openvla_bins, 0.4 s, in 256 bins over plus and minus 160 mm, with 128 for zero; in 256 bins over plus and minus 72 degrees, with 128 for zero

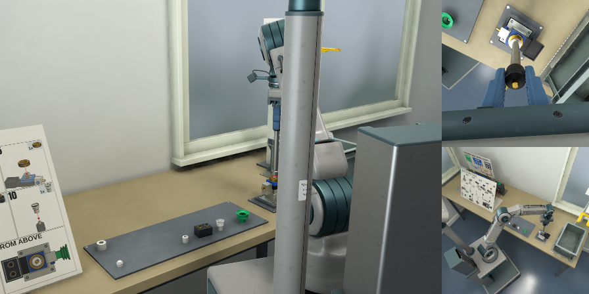R 177 -71 1450, -1 96 29, 29 -27 92, 24. Base. Camera 610, 1 -96 -29

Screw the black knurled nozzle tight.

128 128 128 128 205 151 0 128 128 128
